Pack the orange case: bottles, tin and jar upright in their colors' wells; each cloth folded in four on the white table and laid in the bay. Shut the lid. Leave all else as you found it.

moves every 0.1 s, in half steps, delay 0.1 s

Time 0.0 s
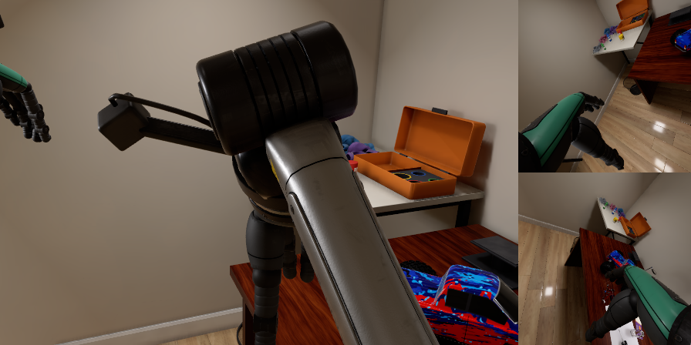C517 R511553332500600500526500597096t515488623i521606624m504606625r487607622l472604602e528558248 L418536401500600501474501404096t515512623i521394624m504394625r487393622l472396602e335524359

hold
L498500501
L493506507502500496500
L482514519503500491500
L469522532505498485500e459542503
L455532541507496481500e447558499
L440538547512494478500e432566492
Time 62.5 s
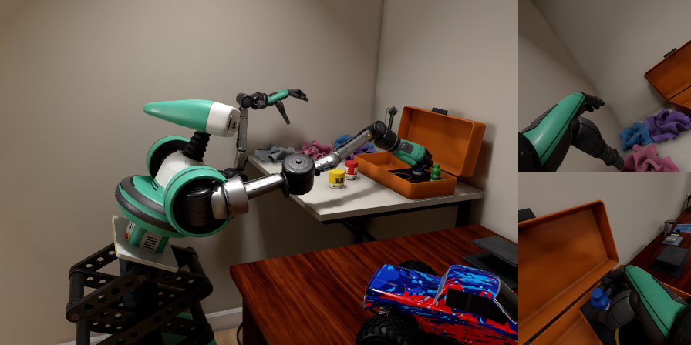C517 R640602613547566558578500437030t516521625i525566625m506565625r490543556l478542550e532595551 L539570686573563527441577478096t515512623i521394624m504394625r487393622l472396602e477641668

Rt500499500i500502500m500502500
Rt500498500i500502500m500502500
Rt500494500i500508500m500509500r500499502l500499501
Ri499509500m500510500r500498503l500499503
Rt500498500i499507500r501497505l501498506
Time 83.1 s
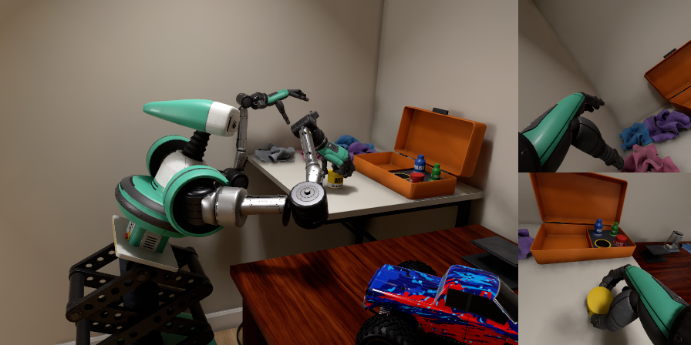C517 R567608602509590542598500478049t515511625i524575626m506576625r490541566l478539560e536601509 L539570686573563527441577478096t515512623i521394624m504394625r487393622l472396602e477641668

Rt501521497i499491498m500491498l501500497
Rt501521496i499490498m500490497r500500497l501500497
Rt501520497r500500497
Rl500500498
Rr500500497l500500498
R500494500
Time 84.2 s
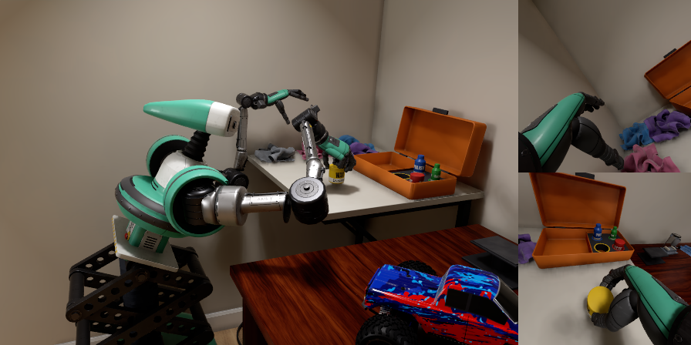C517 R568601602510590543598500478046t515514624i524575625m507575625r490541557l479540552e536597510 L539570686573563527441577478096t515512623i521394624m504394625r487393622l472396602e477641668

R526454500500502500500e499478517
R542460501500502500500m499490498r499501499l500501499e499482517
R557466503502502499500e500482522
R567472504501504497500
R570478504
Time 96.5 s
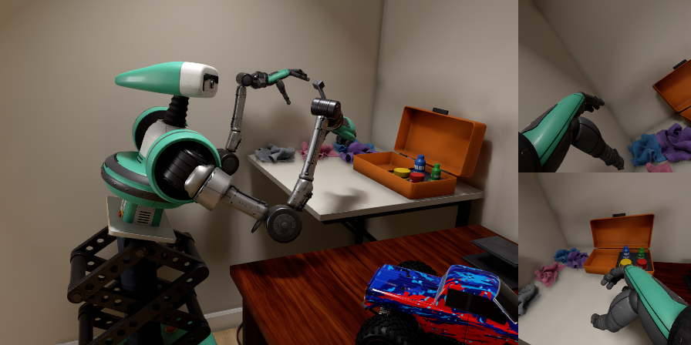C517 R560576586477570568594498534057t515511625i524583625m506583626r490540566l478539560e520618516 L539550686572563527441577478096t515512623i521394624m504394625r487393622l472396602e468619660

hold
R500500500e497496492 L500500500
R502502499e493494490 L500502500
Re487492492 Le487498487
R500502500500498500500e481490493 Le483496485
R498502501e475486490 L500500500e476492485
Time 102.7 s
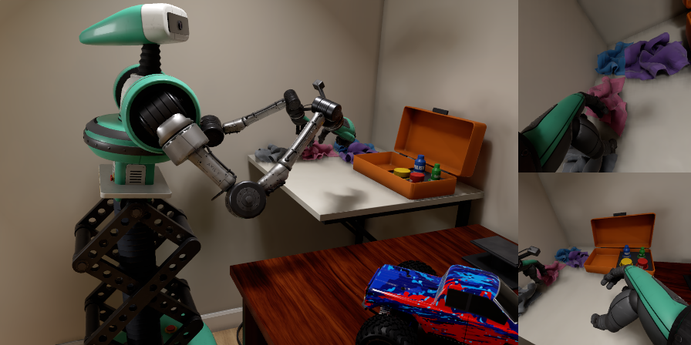C517 R560576586476570568594499534057t515511625i524583625m506583626r490540566l478539560e496598507 L550604679501600500448501415050t515485624i523420625m507421625r490460566l479461559e456586653

hold
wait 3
L498504501500502500500
L498512501500506500500
L500524500500512500500
L499534498500516500500
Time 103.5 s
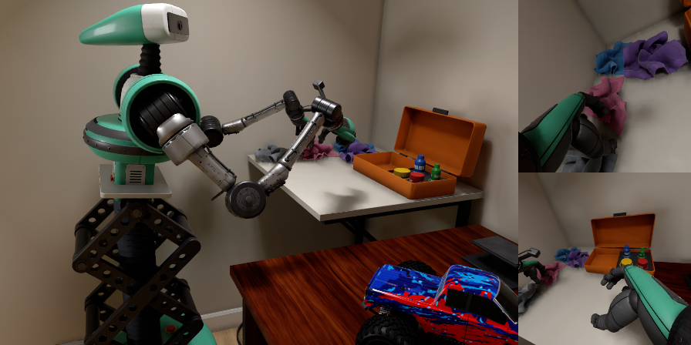C517 R560576586476570568594499534057t515511625i524583625m506583626r490540566l478539560e496598507 L550606679501600500445501416050t515485624i523420625m507421625r490460566l479461559e456587653

L499540498500518500500
L500538500500516500500
L500528500500512500500
L498518501500508500500
hold
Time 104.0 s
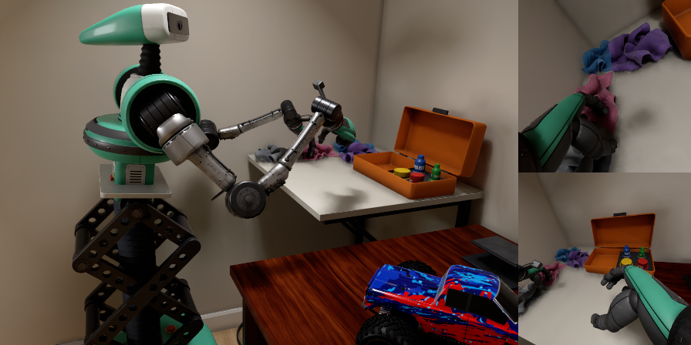C517 R560576586476570568594499534057t515511625i524583625m506583626r490540566l478539560e496598507 L550616679501600500434501425050t515485624i523420625m507421625r490460566l479461559e451591654

L500500500
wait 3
L499500498
L499502498
L500504500
L500508500
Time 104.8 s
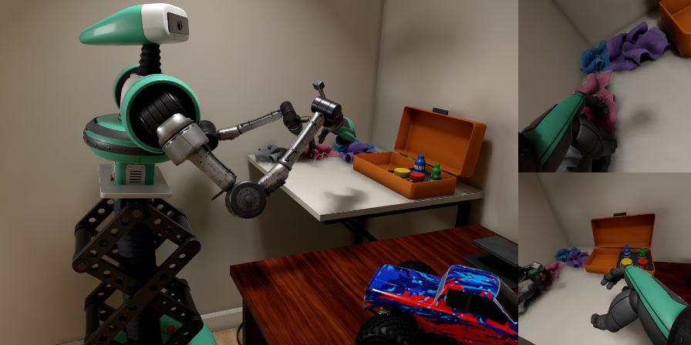C517 R560576586476570568594499534057t515511625i524583625m506583626r490540566l478539560e496598507 L550616679501600500434501425050t515485624i523420625m507421625r490460566l479461559e451591654

L500510500499500498500
L499512498
L500500500500500500500
L500498500m500500501
Lm499500501
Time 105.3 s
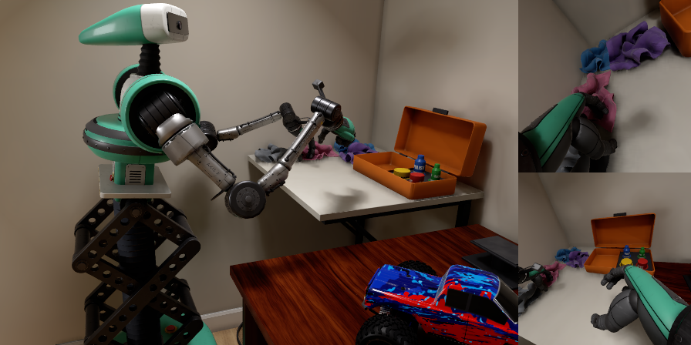C517 R560576586476570568594498534057t515511625i524583625m506583626r490540566l478539560e496598507 L550617679502600501434502425050t515485624i523420625m507421625r490460566l479461559e451592653

hold
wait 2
Lt500498500i500502500m500502500
Lt500495500i500505500m500505500
hold
Lt500496500i500505500m500505500
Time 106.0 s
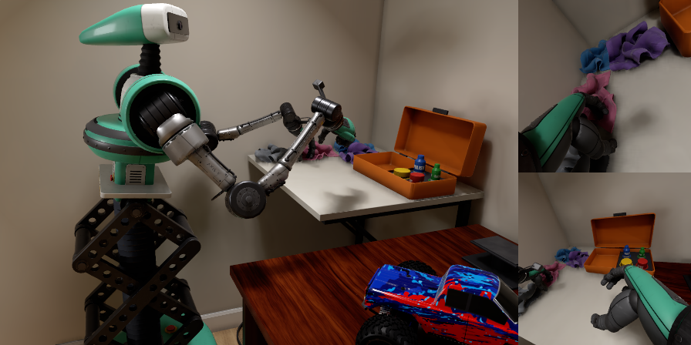C517 R560576586476570568594499534057t515511625i524583625m506583626r490540566l478539560e496598507 L550617679502600500434501425047t515484624i523422625m506422625r490460566l479461559e451592653

Lt500496500i500505500m500505500
Li500505500m500505500
Lt500497500i500505500m500505500
L500504500t500496500i500505500m500505500
Li500505500m500505500
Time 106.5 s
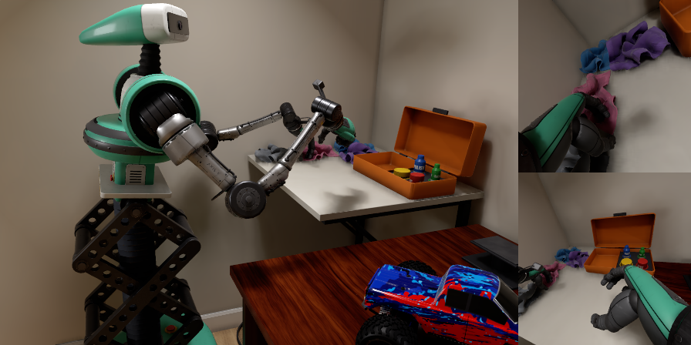C517 R560576586476570568594499534057t515511625i524583625m506583626r490540566l478539560e496598507 L550617679502600500434501425032t515478624i523431625m506430625r490460566l479461559e451592653

L499504498t500496500i500505500m500504500
L499506498t500496500i500505500m500504500
Lt500496500i500506500m500504500
Lt500496500i500506500m500504501
L499508498t500496500i500506500m500504501
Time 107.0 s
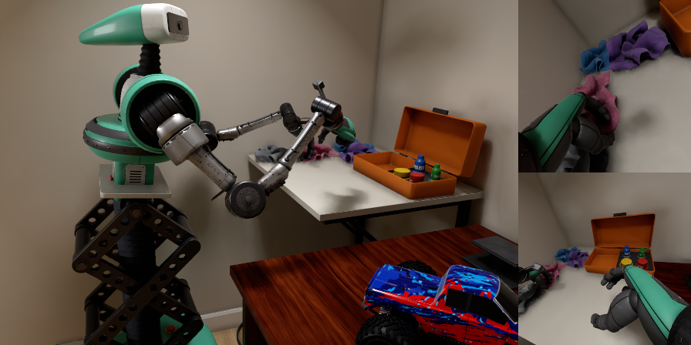C517 R560576586476570568594498534057t515511625i524583625m506583626r490540566l478539560e496598507 L550617679502600501434502425020t515472624i524438626m506437625r490460566l479461559e451592653

Lt500496500i500506499m500504500
Lt500496500i500506499m501505500
Lt500496500i500506500
Lt500495500m500503501
Lt500495500i500505500m500503501
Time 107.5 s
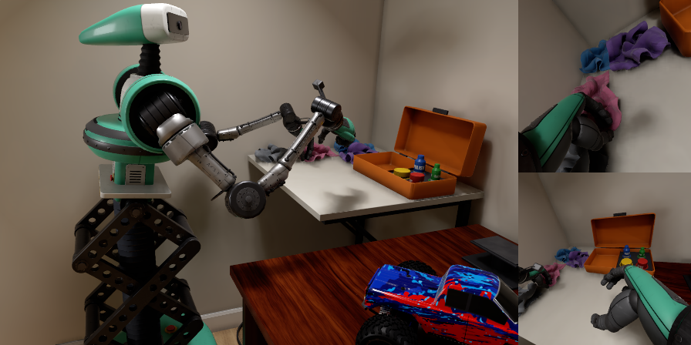C517 R560576586476570568594498534057t515511625i524583625m506583626r490540566l478539560e496598507 L550617679502600501434502425007t515467624i524446625m506443624r490460566l479461559e451592653

Lt500495500i500506499m500504501
Lt500495500m500504501
Lt500495500m500504501
Lt500494500m500504501
Lt500493499m500499500
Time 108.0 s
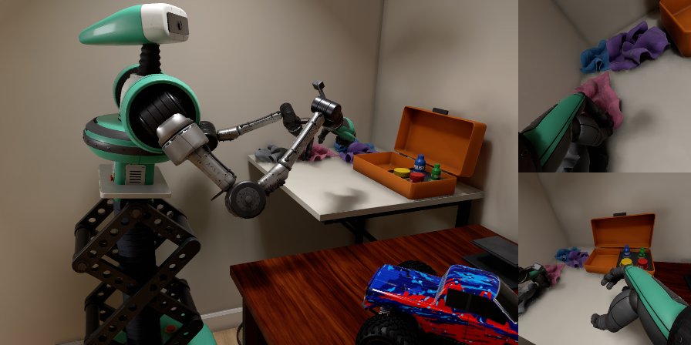C517 R560576586476570568594498534057t515511625i524583625m506583626r490540566l478539560e496598507 L550617679502600501434502425000t515461625i524452625m506449625r490460566l479461559e451592653

Lt500492499
Lt501486495i498506498m499506497r500500499
Lt503473487i495512494m499513494r500500497l500500498
Lt505462478i493518491m498519490l501500497
L498506501t506465478i493519490m499517490r500500497
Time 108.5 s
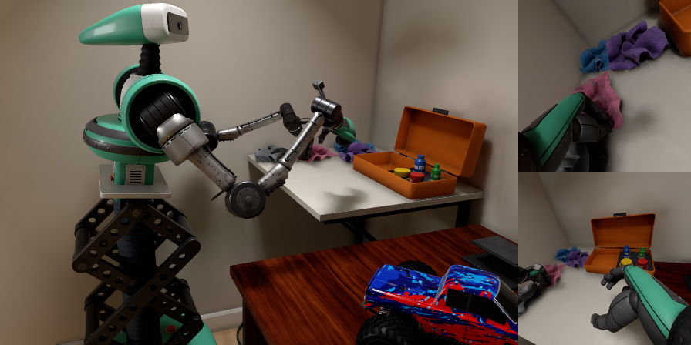C517 R560576586476570568594498534057t515511625i524583625m506583626r490540566l478539560e496598507 L550617679502600501434502425000t514455624i524452625m505452624r490460565l478461559e451592653

Lt507468480r500500497l501499498
Lr500500497l501500498
L502508499t505470481r500500497l500500498
Lr500500497l500500498
Ll500500498
